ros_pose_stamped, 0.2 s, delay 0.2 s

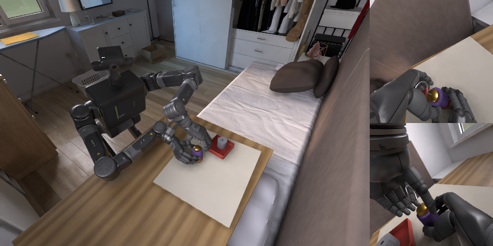R 623 59 57, 69 60 -40, 68 -73 7, 40, tips 15 19 124, 21 75 125, 4 75 125, -12 74 122, -27 69 109. L 627 60 101, 0 0 -100, -89 -45 0, 56, tips 15 -11 124, 21 -82 125, 4 -83 125, -12 -83 122, -28 -85 109. Base. Camera 995 -364 779, -53 51 -68, 72 70 -4
right_pose: {position: {x: 0.6232, y: 0.0593, z: 0.0573}, orientation: {x: -0.772, y: -0.321, z: -0.520, w: 0.174}}
right_gripper: {position: 0.0404}
right_thumb: {thumb_x: 0.0149, thumb_y: 0.0193, thumb_z: 0.1243}
right_index: {index_x: 0.0213, index_y: 0.0747, index_z: 0.1255}
right_middle: {middle_x: 0.0039, middle_y: 0.0748, middle_z: 0.1251}
right_ring: {ring_x: -0.0124, ring_y: 0.0737, ring_z: 0.1217}
right_little: {little_x: -0.0273, little_y: 0.0693, little_z: 0.1095}
left_pose: {position: {x: 0.6267, y: 0.0604, z: 0.1007}, orientation: {x: -0.851, y: 0.525, z: -0.001, w: 0.002}}
left_gripper: {position: 0.0562}
left_thumb: {thumb_x: 0.0152, thumb_y: -0.0110, thumb_z: 0.1241}
left_index: {index_x: 0.0206, index_y: -0.0819, index_z: 0.1254}
left_middle: {middle_x: 0.0043, middle_y: -0.0826, middle_z: 0.1251}
left_ring: {ring_x: -0.0125, ring_y: -0.0826, ring_z: 0.1220}
left_little: {little_x: -0.0276, little_y: -0.0847, little_z: 0.1094}
base: {forward: 0.0000, left: 0.0000, turn_left: 0.000}

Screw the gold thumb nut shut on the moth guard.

right_pose: {position: {x: 0.6237, y: 0.0586, z: 0.0514}, orientation: {x: -0.775, y: -0.321, z: -0.516, w: 0.174}}
right_gripper: {position: 0.0255}
right_thumb: {thumb_x: 0.0135, thumb_y: 0.0533, thumb_z: 0.1133}
right_index: {index_x: 0.0201, index_y: 0.0544, index_z: 0.1205}
right_middle: {middle_x: 0.0040, middle_y: 0.0628, middle_z: 0.1220}
right_ring: {ring_x: -0.0124, ring_y: 0.0701, ring_z: 0.1207}
right_little: {little_x: -0.0272, little_y: 0.0697, little_z: 0.1095}
left_pose: {position: {x: 0.6271, y: 0.0604, z: 0.1004}, orientation: {x: -0.851, y: 0.525, z: 0.000, w: 0.002}}
left_gripper: {position: 0.0247}
left_thumb: {thumb_x: 0.0152, thumb_y: -0.0275, thumb_z: 0.1242}
left_index: {index_x: 0.0206, index_y: -0.0642, index_z: 0.1255}
left_middle: {middle_x: 0.0043, middle_y: -0.0653, middle_z: 0.1252}
left_ring: {ring_x: -0.0125, ring_y: -0.0649, ring_z: 0.1211}
left_little: {little_x: -0.0276, little_y: -0.0681, little_z: 0.1095}
